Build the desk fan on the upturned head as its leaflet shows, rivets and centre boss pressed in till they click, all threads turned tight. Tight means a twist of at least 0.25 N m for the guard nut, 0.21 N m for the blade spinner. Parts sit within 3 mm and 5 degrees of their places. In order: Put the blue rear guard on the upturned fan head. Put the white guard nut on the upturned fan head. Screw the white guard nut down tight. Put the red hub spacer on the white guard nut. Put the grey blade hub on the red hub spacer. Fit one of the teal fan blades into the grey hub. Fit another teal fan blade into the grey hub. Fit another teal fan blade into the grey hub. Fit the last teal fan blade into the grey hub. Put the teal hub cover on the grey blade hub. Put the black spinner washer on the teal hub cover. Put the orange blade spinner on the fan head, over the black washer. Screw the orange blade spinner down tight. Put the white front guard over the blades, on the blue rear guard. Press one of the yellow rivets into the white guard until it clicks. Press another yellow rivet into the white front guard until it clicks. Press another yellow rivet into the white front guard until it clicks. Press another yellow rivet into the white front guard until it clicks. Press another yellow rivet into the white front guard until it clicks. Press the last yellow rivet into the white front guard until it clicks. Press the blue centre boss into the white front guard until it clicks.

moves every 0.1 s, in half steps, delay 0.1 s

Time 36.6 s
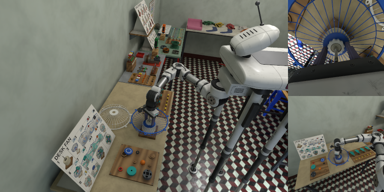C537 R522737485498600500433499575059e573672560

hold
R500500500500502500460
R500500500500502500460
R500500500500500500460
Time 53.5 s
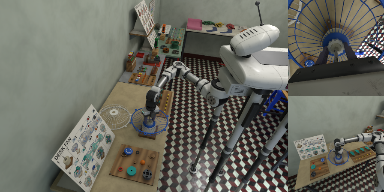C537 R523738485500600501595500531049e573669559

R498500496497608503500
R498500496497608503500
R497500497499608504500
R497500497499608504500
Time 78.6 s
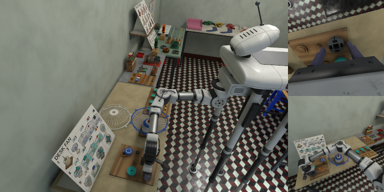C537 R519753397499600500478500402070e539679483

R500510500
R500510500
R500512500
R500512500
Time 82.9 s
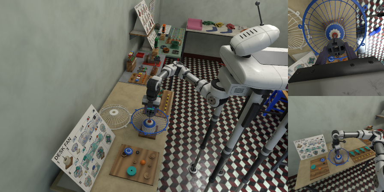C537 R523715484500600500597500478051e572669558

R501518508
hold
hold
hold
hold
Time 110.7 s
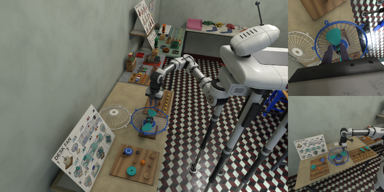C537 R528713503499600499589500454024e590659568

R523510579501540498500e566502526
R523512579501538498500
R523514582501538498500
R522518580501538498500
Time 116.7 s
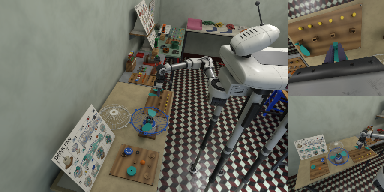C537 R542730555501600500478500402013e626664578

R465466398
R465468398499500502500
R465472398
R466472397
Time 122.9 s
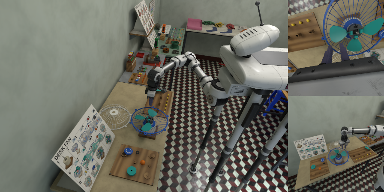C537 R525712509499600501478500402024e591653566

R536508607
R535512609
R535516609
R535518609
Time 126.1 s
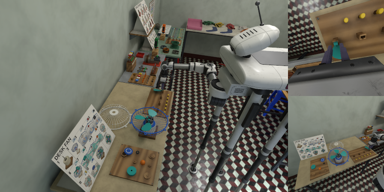C537 R557748607502600500477500403024e641680579

R501510498
R500510500
R500510500
R500510500
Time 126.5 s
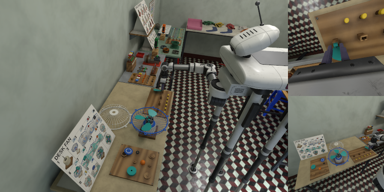C537 R557750607502600500478500402024e641681579

R502510501
R502510501
R500508500
hold
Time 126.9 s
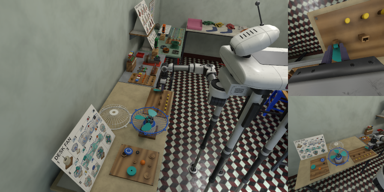C537 R558752607502600500478500402024e641682579

hold
hold
R500500500500500500476
hold
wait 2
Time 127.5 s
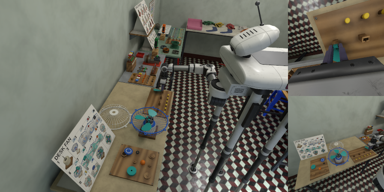C537 R557752607502600500478500402013e641682579

hold
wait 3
R500482500
R498464499
R497446487500498500500
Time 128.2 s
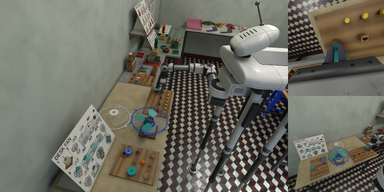C537 R557750607502600500478500402013e641681579

R494440472500492500500
R486438445500480500500
R482442421497464500500
R480448411497448500500
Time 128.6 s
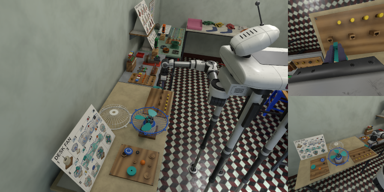C537 R555738599501600500488501401013e642675579

R479458413499438502500
R481466417499434502500
R481472422497432500500
R483474424498432499500e477498502
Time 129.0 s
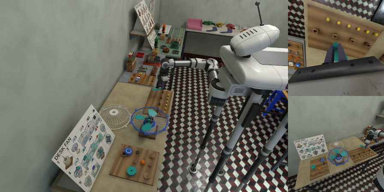C537 R551728579501600500538500408013e640669579

R481474425498434499500
R481476425499434502500
R483478424499432502500
R483478424500432500500
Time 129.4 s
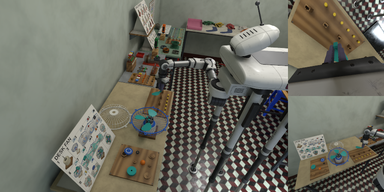C537 R547724565500600501573500432013e636669579

R483478424498434499500
R481480422497434500500
R481482422497432500500
R483482424500432500500
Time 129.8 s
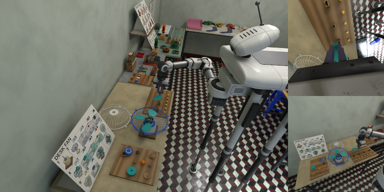C537 R543719547500600500598500481013e626668579

R483482424500434500500
R481484422500434500500
R481486422499434502500
R481486422500432500500
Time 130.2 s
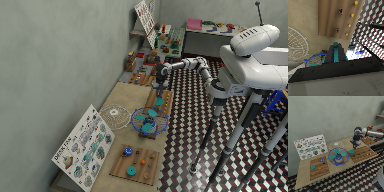C537 R540716532500600501597500524013e618667578

R482486421500432500500
R482488421500434500500
R482490421498434499500
R481492419498434499500
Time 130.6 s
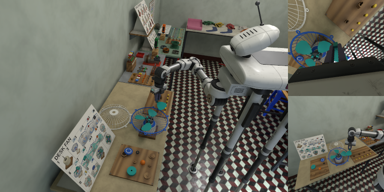C537 R535713514500600501570500571013e600667574

R479494415499434502500
R477498406499438502500
R477504398500446500500
R478516407500462500500
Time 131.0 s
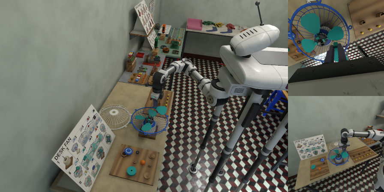C537 R531713494500600500532500595013e583667566

R483526426500478500500
R490534458500490500500
R497534482
R500522497499500502500
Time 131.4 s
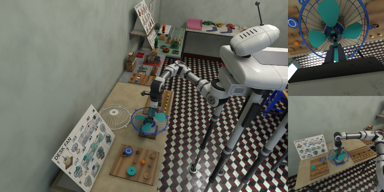C537 R528718484500600501522499598013e574668560

R500508500
hold
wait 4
R500502500
R500506500
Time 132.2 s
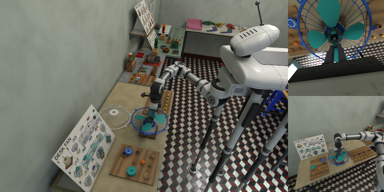C537 R528720484499600500522500598013e574670561

R500510500498500499500
R500512500
R500512500
R501510498
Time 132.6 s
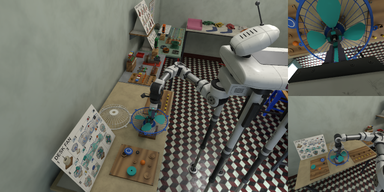C537 R528722484500600500522500598013e574672561

R501510498
R500510500
R500512500
R500512500
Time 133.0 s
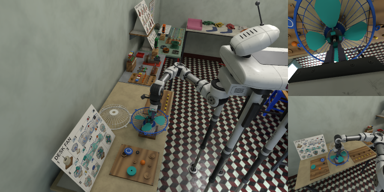C537 R528724484500600500522500598013e574673561

R500512500
R500510500
R500510500
R500510500
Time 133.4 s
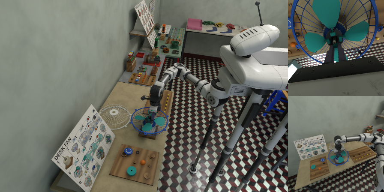C537 R528727484499600500522500598013e574674561

R500508500
R500504500
hold
hold
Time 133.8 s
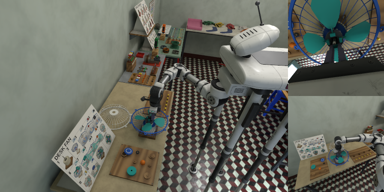C537 R528728484500600500522500598013e574674561

R500500500498500499510
hold
hold
hold
hold
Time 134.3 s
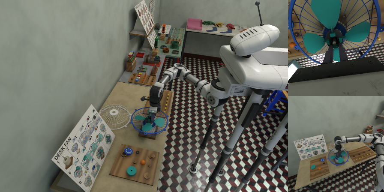C537 R528728484500600499522501598023e574674561

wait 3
R500492500
R500476500
R498456496
R495442491
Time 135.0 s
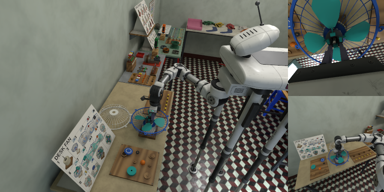C537 R528725484500600499522501598023e574672561

R487442471
R478452445502498501500
R468468422502494501500
R464486405500492500500
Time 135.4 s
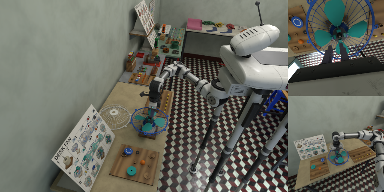C537 R525714476499600499521501598023e566666552

R462500401500492500500
R461512400502492501500
R462520401502490501500
R462526401499490502500
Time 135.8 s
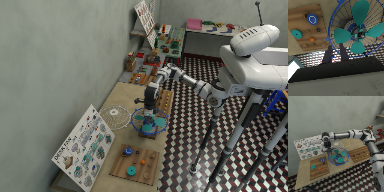C537 R518713458500600500516500599023e555665539

R461530403499490502500
R462536404500490503500
R464540405500490503500
R464544408502490501500
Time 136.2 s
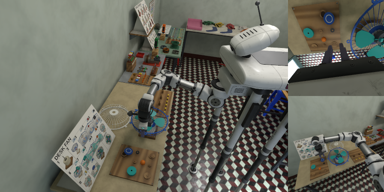C537 R509720435499600500508500600023e543668514

R464550411500492500500
R465556414499492502500
R467564418500490503500
R468570422500492503500
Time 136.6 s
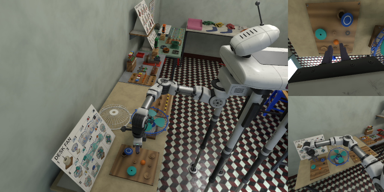C537 R502729418500600501502499600023e540673499

R474574434499494502500
R481576453499496502500
R488566474
R493552489
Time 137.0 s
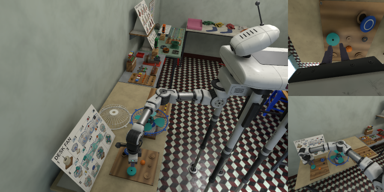C537 R497744404499600501498499600023e539681483

R497532497
R500516500
R500504500
hold
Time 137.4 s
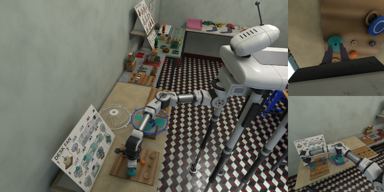C537 R496752403499600501497499600023e540685481

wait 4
R500500500500500500540
R500500500500500500540
R500500500500500500540
R500500500500500500540
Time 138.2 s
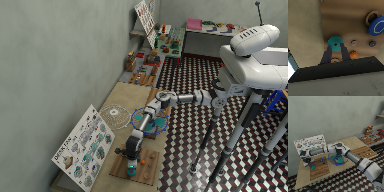C537 R496752403499600501497499600043e540685481

R500500500500500500527
hold
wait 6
R500502500
R500508500
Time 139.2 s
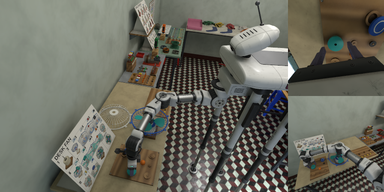C537 R496752403499600501497499600070e540685481

R500512500500498500500
R501512498
R500510497
R500512497
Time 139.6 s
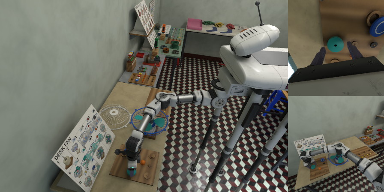C537 R496754403499600501497499600070e540686481

R500512500
R500512500
R500510500
R500512500
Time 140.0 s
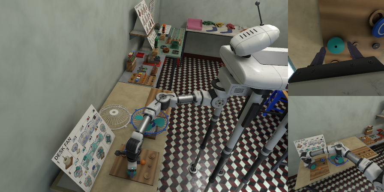C537 R496756403499600501497499600070e540687480

R500510500
hold
hold
hold
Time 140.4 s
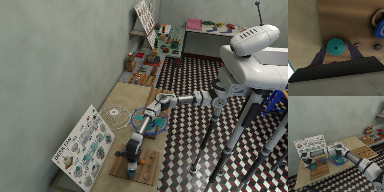C537 R496758402499600501497499600070e540688480

R500500500500500500460
R500500500500500500460
R500500500500500500460
hold
R500500500500500500460
R500500500500500500460
R500500500500500500490
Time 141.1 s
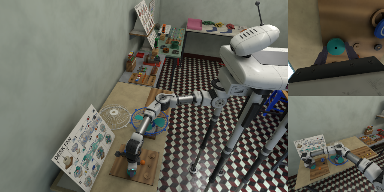C537 R496758402499600501497499600054e540688480

R500500500500500500490
R500500500500500500490
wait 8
R500482500
R500464503
R504444511
R508432522
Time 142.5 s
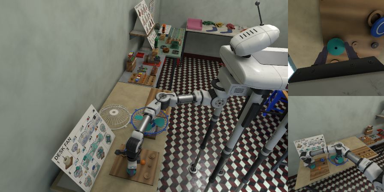C537 R496751403498600500496499600054e539684482

R513424544
R519424565
R525430580e504466589
R528436588500500497500e509474593
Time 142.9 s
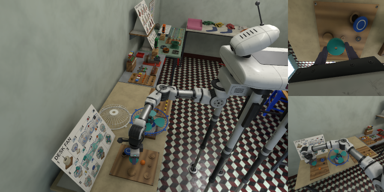C537 R500736415498600500496500600054e540676497

R530444592
R530448595
R531456598
R531458598
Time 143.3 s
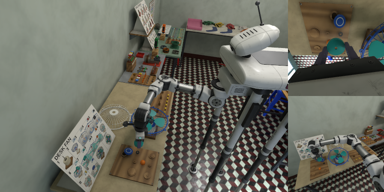C537 R506726432498600500496500600054e542672512

R532462599500500497500
R533464602
R531468604
R534472603500500497500
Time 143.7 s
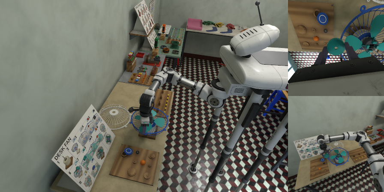C537 R513717456499600500496500600054e553667537

R534476603
R534482603
R530492595
R525504583
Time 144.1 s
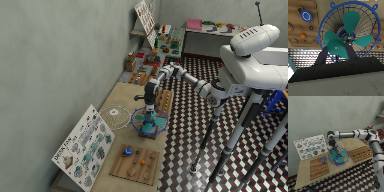C537 R520714477499600499496501600054e567667554

R517518555
R508524528
R502518510500500500500
hold
